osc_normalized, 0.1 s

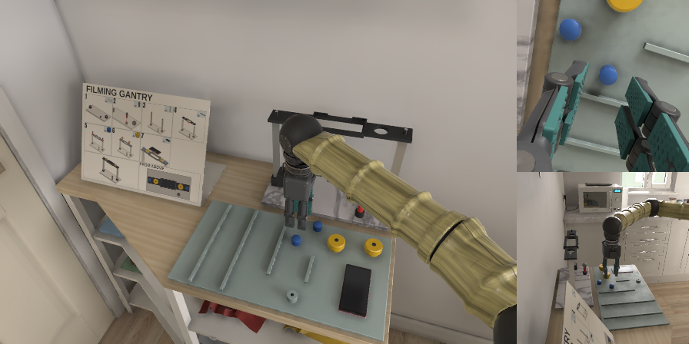R 760 -1 107, 1 0 -100, -96 -26 -1, 38. Camera 232 -277 765, 61 44 -66, 56 -83 -5

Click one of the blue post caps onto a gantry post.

[-0.013, 0.002, -0.028, 0.000, 0.000, 0.000, 0.31]
